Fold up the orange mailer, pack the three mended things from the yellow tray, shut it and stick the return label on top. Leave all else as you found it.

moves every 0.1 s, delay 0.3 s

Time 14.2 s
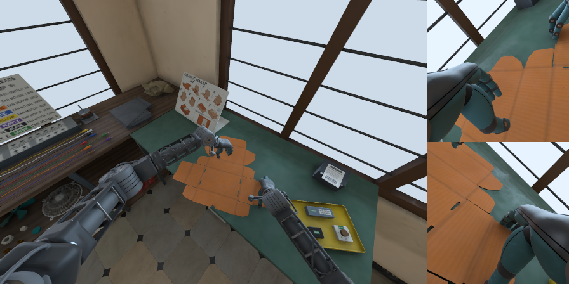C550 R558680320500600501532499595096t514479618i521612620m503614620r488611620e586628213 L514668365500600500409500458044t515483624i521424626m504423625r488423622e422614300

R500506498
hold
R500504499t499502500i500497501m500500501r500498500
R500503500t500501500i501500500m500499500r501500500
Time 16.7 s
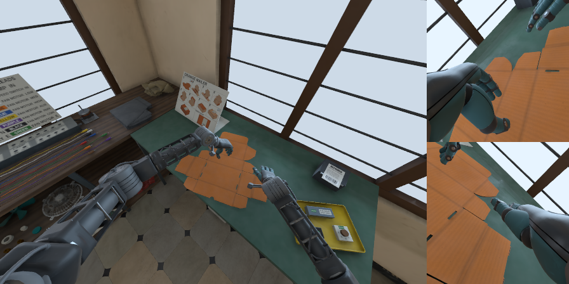C550 R558672324500600500534500594017t561596582i527634606m504621623r484626612e586626216 L514668365500600500409500457044t515483624i521424626m504423625r488423622e422614300

Rt493497500i500493504
Rt499498501r500501492
R499500499t500499500m500500499 L500502500
R491500494500499499500t500499500e502500498 L500513501
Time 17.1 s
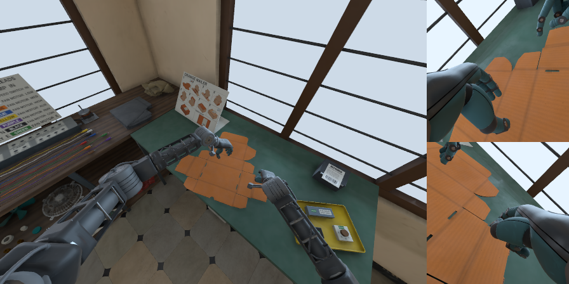C550 R558672324500600500534500594000t534579595i529615619m505540566r490537563e586626216 L514668365500600500409500457044t515483624i521424626m504423625r488423622e422614300

R481500487501499499500i500499500e501503495 L500523501
R467501477502498499500e499508490 L499520500
R457501469502497500500 L499508500
R451501466502496500500
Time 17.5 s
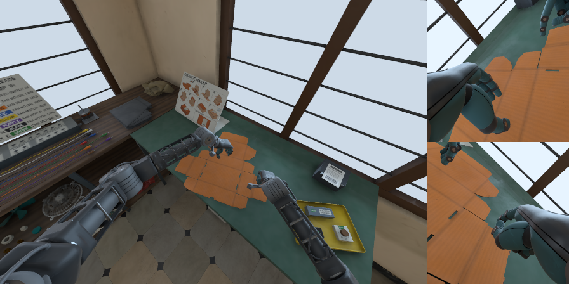C550 R556672323501600500533500594000t533578595i529610621m506540564r490538559e587626216 L514671366500600500409500457044t515483624i521424626m504423625r488423622e423615299

R450500466502496499500
R450501466502496499500
R450501466502497499500e487512493
R451501466502497499500e486512494
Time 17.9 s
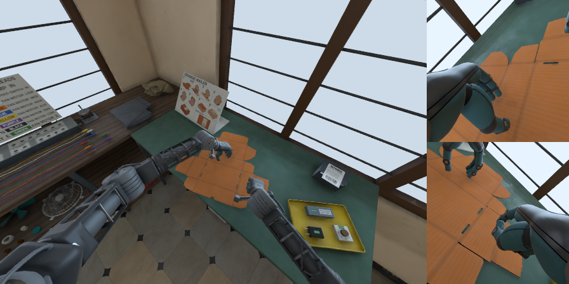C550 R539672311501600504529496596000t533578595i529610621m506540564r490538559e584632210 L514674366500600500409500458044t515483624i521424626m504423625r488423622e424616299

R451500466502496499500e484512495
R450503466502496500500e481513495
R454506469502497500500e480512496
R470514481501498500500
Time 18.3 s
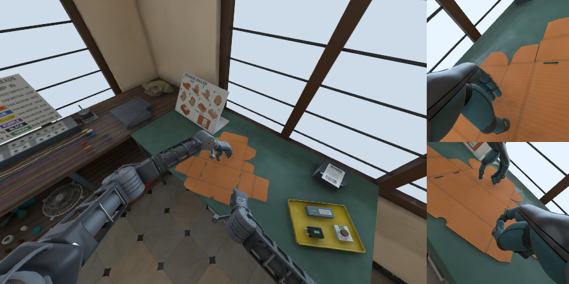C550 R519672297502600507525492597000t533578595i529610621m506540564r490538559e578637207 L514674366500600500409500458044t515483624i521424626m504423625r488423622e424616299

R487520494
R499515501
R501506501
hold
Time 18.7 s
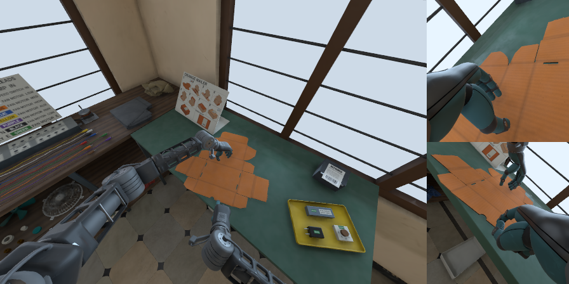C550 R503676287502600510521490597000t533578595i529610621m506540564r490538559e573641205 L514674366500600500409500458044t515483624i521424626m504423625r488423622e424616299

R500501500500500500500
hold
R500502501 L500503500
R501504501 L500508500
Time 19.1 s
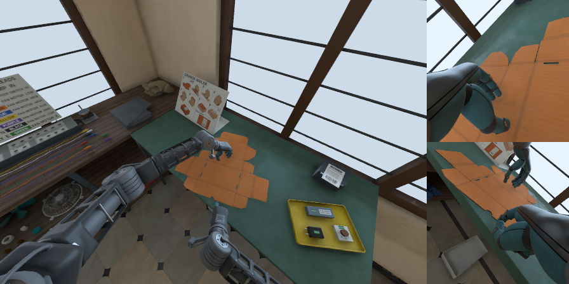C550 R503679287502600510521490597000t533578595i529610621m506540564r490538559e572641205 L514674366500600500409500458044t515483624i521424626m504423625r488423622e424616299

R501507501 L500513500
R501508501 L500515500
R501506503 L500512500
R502503506 L499511499
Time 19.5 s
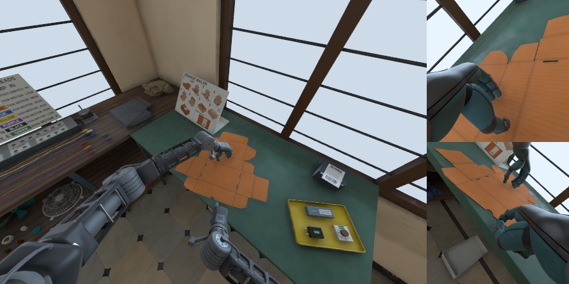C550 R504680287502600510521490597000t533578595i529610621m506540564r490538559e572641205 L514677366500600500409500457044t515483624i521424626m504423625r488423622e425617299

R503502507 Lt499497500i500498500
R504502508 Li500497500
R504502507 Lt499496500
Ri500504499 Lt499495501i500496501
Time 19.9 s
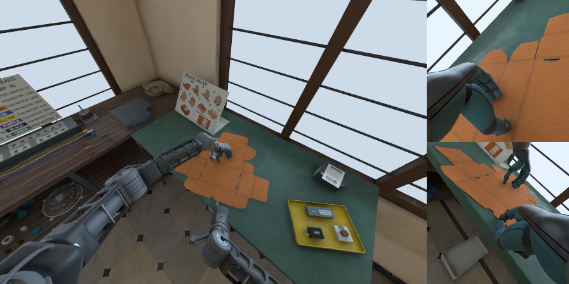C550 R504681289502599510521489597000t533578595i529608622m506540564r490538559e572641205 L515678366500600500409500457046t516486624i521426625m504424625r488423622e426617298

R503499502 Lt499495500i500500501
R503491502i500508498 Lt500491499i500503500m500502500
R504478504e503494511 Lt500488498i500505499m500503499
R503465506i500511496 Lt500490499i500504500m500502500
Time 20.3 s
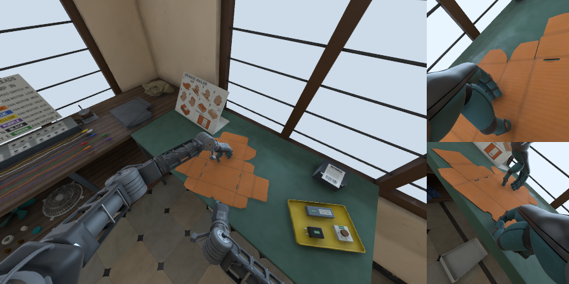C550 R504681291502599511520489597000t533578595i529603624m506540564r490538559e572641205 L515678366500600500410500457045t516485625i521425625m504423625r488423622e426617299

R504457509 Lt500492500i500503500
R505454512i501513495 Lt500495500i500501500
R507454517 Lt500497500i500499500m500499500
R508456521i502514494e500486524 Lt500499500
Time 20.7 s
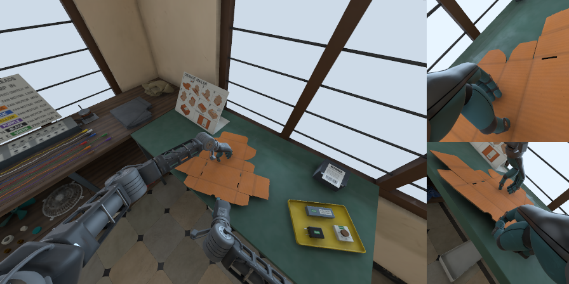C550 R505669292502600510521490597000t533578595i528603624m506540564r490538559e573639210 L515677367500600500410500457040t515481624i521427625m504426625r488423622e426617299

R509460523i502510496e500484524 Li500499500
R508466521i500497501
R507475517i500494503 Lt499500500
R504484512
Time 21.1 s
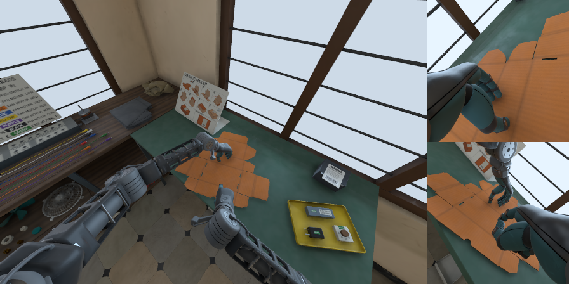C550 R508652300502599510521490597000t533578595i529617618m506540564r490538559e572634218 L515678366500600500409500457040t515481624i521427625m504425625r488423622e426617298

R502495503i500497501 Lm500499500
R498506492
R494520481 Lt500500501i500497501
R489533471
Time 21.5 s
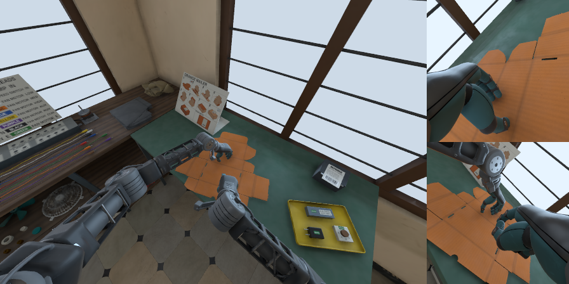C550 R510645306502600510521490597000t533578595i529611621m506540564r490538559e572630223 L515678366500600500409500457040t515481624i521427625m504425625r488423622e426617298

R487543465501500500500
R487546462e504516471
R490549469504499499500e507513472
R495553482509498498500e508510473
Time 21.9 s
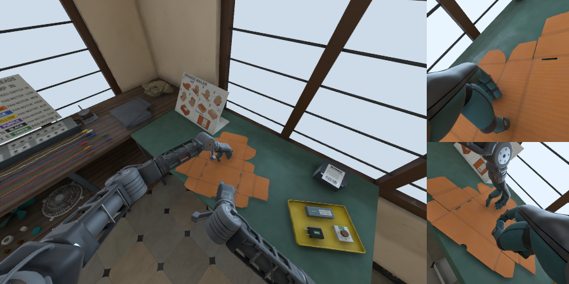C550 R506656296502599510521489597000t533578595i529610621m506540564r490538559e572636215 L515678366500600500409500457040t515481624i521427625m504424625r488423622e426617298

R498550491511497498500
R500538495509498498500
R500522497505499499500
R500509499
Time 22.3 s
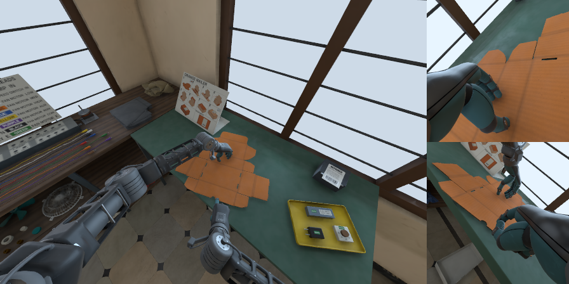C550 R504676288504598520518479596000t533578595i529610621m506540564r490538559e575640204 L515677366500600500409500457040t515481624i521427625m504424625r488423622e426617299

hold
R500500499500500500500
hold
R500500498
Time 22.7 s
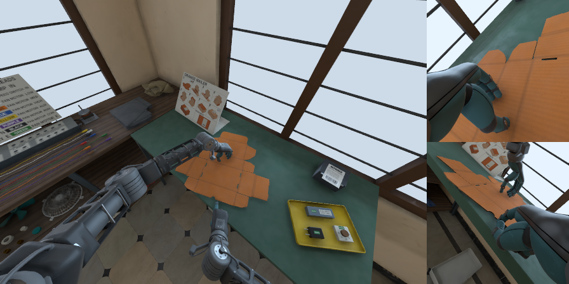C550 R504682288505597525517475595000t533578595i529610621m506540564r490538559e575641201 L515677366500600500409500457040t515481624i521427625m504424625r488423622e426617298

R502497499495500501500
R503496499490501502500
R504498501489501502500
R503503501491501502500
R503504503494501501500
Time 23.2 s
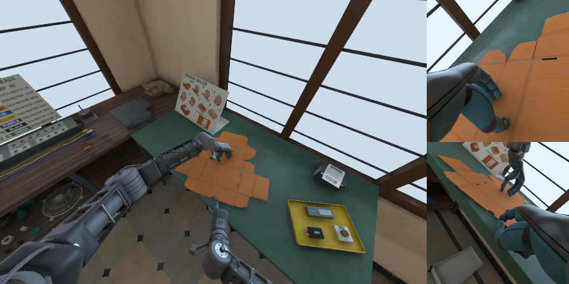C550 R505681288504598519518481597000t533578595i529610621m506540564r490538559e575641203 L515677367500600500409500457040t515481624i521427625m504424625r488423622e426617298

R503502506
R504502507
R504502507e502496506
R504503506
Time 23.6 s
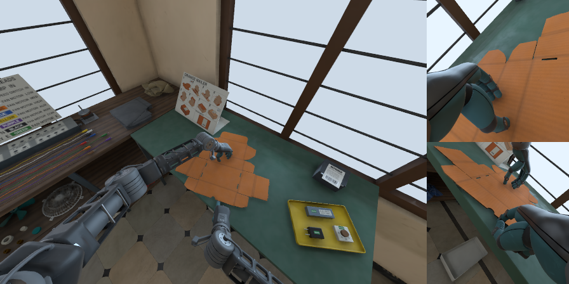C550 R505681290502599510519489598000t533578595i529609621m506540564r490538559e574640205 L515677367500600500409500457041t515481624i521427625m504424625r488423622e426617298

R504503504
R503496502i500506498
R503486503i499507498
R503473505i499508498
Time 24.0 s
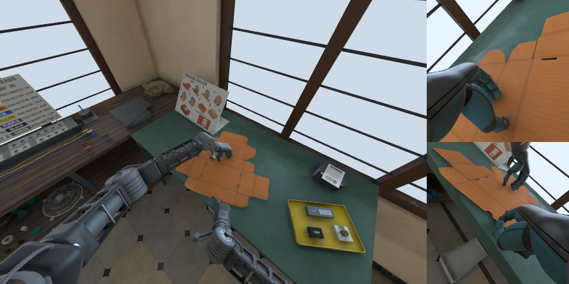C550 R506681292502599512519488598000t533578595i529602623m506540564r490538559e574639206 L515678367500600500410500457040t515480624i520426625m504424625r488423622e426617299

R504463506i499509497
R505457510i499510497e502490517
R506455514i500511496e502488521
R507456518i500512496
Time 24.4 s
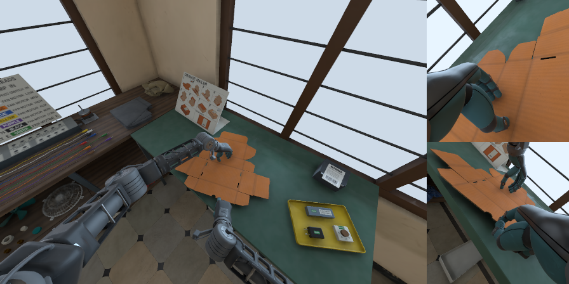C550 R507672293502599510519490598000t533578595i528602624m506540564r490538559e575638209 L515678367500600500410500457040t515480624i520426625m504424625r488423622e426617299

R508458521i500513496
R509463523i501514495
R510469523i501515494
R508479519500500500500i502514494
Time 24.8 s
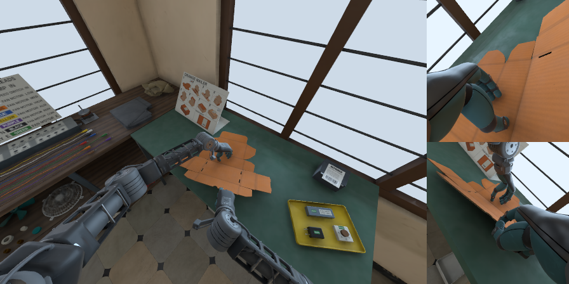C550 R509654299502599510519490598000t533578595i527604623m506540564r490538559e575633217 L515677367500600500410500457040t515480624i520425625m504424625r488423622e426617299

R505488511i502511495
R500501499
R496512488i502506497
R492527476i501502499e503510484
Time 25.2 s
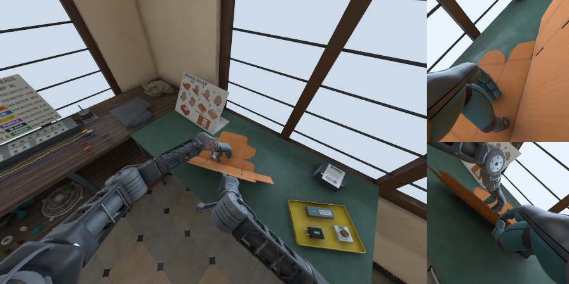C550 R511645306502599510519490598000t533578595i528616619m506540564r490538559e574630222 L515677367500600500410500457040t515480624i520425625m504424625r488423622e426617298

R489538468e504514477
R488544463i500499500e504516472
R488546464502500499500i500497501e503516470
R492551474507499498500e505513470
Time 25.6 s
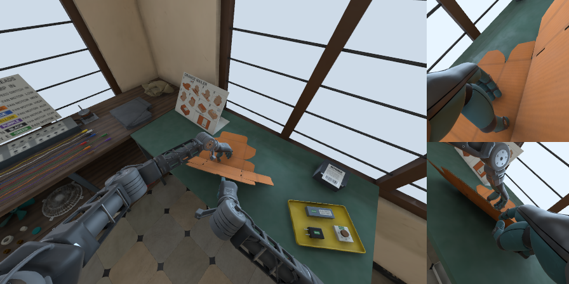C550 R509654299502599510519490598000t533578595i530620617m506540564r490538559e575633217 L515677367500600500410500457040t515480624i520425625m504424625r488423622e426617298

R497554486511498498500i499494503e506511472
R500545494510498498500i499493503e504508479
R500530496507498499500e502505487
R500515498
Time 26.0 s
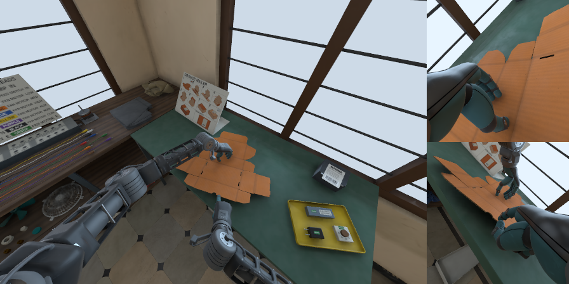C550 R506674289504598519517481597000t533578595i530616619m506540564r490538559e577639205 L515678367500600500410500457040t515480624i521425625m504424625r488423622e426617298

R500506498
hold
R500500498500500500500
hold
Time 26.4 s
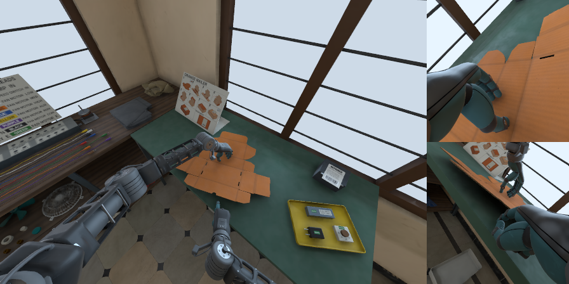C550 R506682289504597525515474596000t533578595i529610621m506540564r490538559e577640202 L515677367500600500410500457040t515480624i521426625m504424625r488423622e426617298

R502502502501500500500
R506506508503499500500
R509507514505499499500 L497509496
R509505517506500499500 L498506497
R505502515505500499500 L498499497500499500500
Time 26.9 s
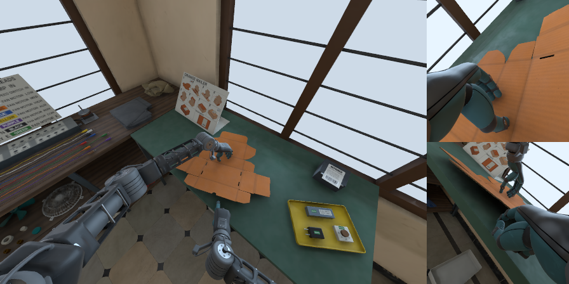C550 R507683290504596527515473595000t533578595i529610621m506540564r490538559e578640201 L515677367500600500410500457040t515480624i521425625m504424625r488423622e426617298

R502501507503500500500 L499489497
L499483492500504500500t500502500
L499486483500512500500t500502500i500499500e487494502
L497496473500518500500t500503500i500498500m500498501r500498500
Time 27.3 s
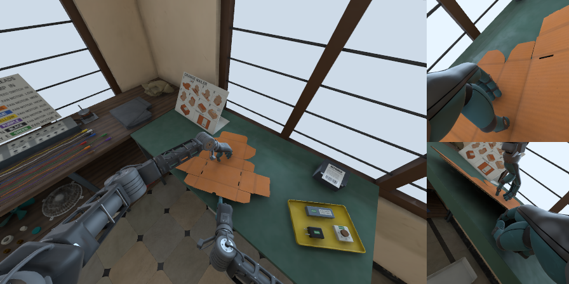C550 R509684296505594533514466593000t533578595i529610621m506540564r490538559e577639203 L514676366500600500410500457042t515481625i521424626m504424625r488423622e424616299

L495500469500520500500t500503500i500498500
L496503469499520500500t500503500i500497500m500497500r500497500
L497505471499519500500
R501496503501500499500 L497513478500515500500r500499500
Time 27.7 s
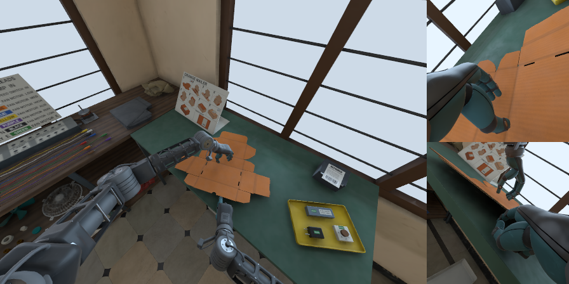C550 R509684296505594534514466593000t533578595i529610621m506540564r490538559e578640202 L513673357500600501403500476046t515484625i521423626m504422626r488422622e419616299

R502488507503500499500 L498521488500508500500
R503481511504500500500e504494508 L499521496
R504479514 L499518498
R503482508501500500500 L498511499
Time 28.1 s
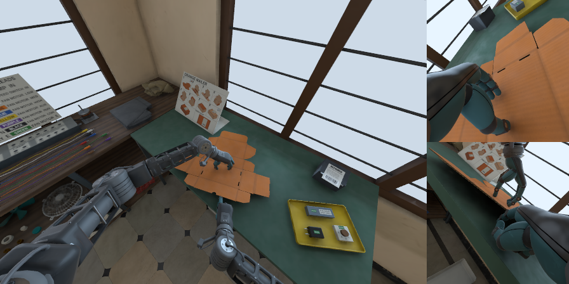C550 R509682297506594535514465593000t533578595i529608622m506540564r490538559e578639203 L512676348500600501400500497050t514486624i521421626m504421625r488420622e417617297

R499488498i500505498 L496504500t501500500
R497494491i500506498 L496502500
Ri500506498 Lt501501500
Ri500505498 L498503500
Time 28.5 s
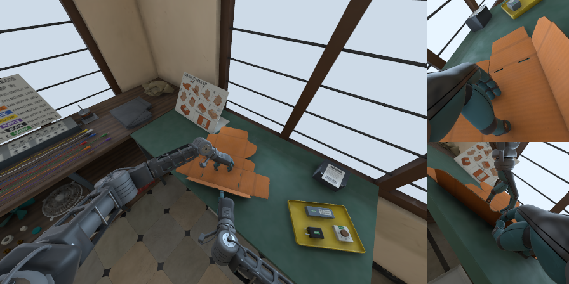C550 R510676300506593537513463592000t533578595i529607622m506540564r490538559e579638205 L512677348500600500400500497049t514485624i521420626m504421625r488420622e417618297

Lt502503501
Ri500504498
R500498498 L498501500t502505501m500499500r500499500
R496490488498500500500 L496490502
R493480480496500501500 L493477506499499500500t502508500i500498500m500498500r500498500
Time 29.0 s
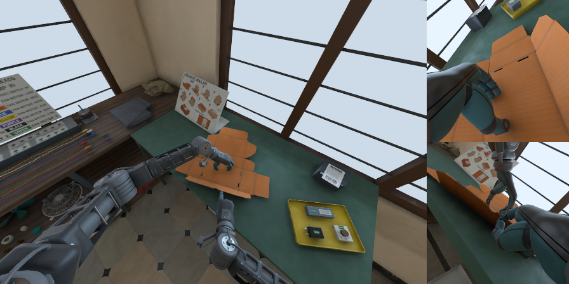C550 R510675298506593537514463592000t533578595i529609621m506540564r490538559e579638204 L512677348500600500400500497048t515484624i521420626m504421625r488420622e417618297

R495468493493498504500e505493509 L489467510496496499500t501507500
R501464517490496506500i500498501 L486464512492492497500t499503500i500497500m500498501r500498500
R505473543490492509500 L484473513489488496500t499499500m500498500r500498500
R506491555492490513500i500497501 L483485511487486496500t499499500i500498500m500498500r500497500
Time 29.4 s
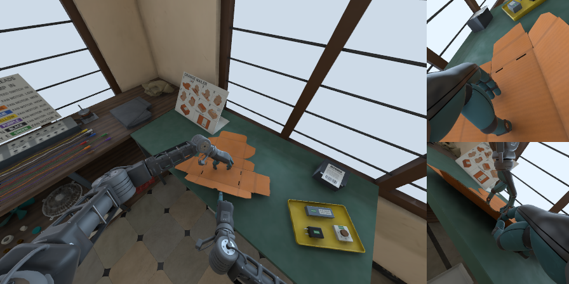C550 R508670293504594534514466593000t533578595i529613620m506540564r490538559e580637205 L510671350500600499400500497055t516489625i521419626m504419625r488419622e415615298

R506503558494489515500 L482494507486486497500r500498500
R507510555495490514500e499483525 L483494506485486496500t499501500i500498500m500498500r500498500
R505523541497492510500e496490517 L483493508485486496500
R504537525499496506500e493500506 L481493509486485496500t500502500i500497500m500497500r500498500
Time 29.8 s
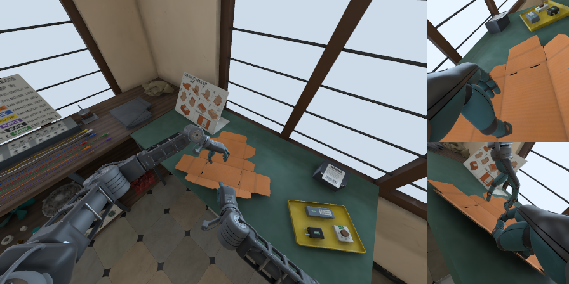C550 R509662310488597521507480598000t533578595i529610621m506540564r490538559e581631215 L504661354506599484402503480058t516490625i521417626m504417625r488416622e410613298

R501544508 L482494506486486496500i500498500m500498500
R500540501500500501500 L481495505485486496500t500503500i500498500m500497500r500497500
R500531500 L482494507485486496500r500498500
R500524501 L482494508486485497500t500503500i500498500m500498500r500498500
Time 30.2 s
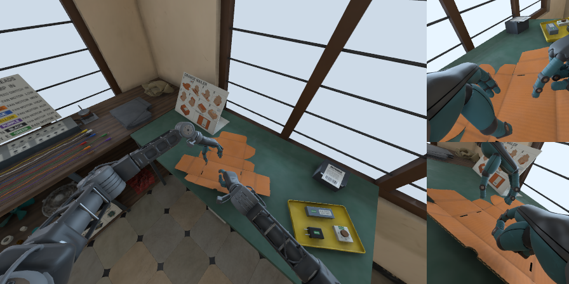C550 R510672324475596515500485599000t533578595i529610621m506540564r490538559e578629220 L497658356516593467408502460062t515491625i521414626m504414625r488414622e406613297

R500515500 L483495507486486497500e488496497
Ri500499501 L482495507486486496500t500502500i500497500m500498500r500498500
Ri499498501 L482494507486486496500
L481494507486485496500t500502500i500498500m500498500r500497500
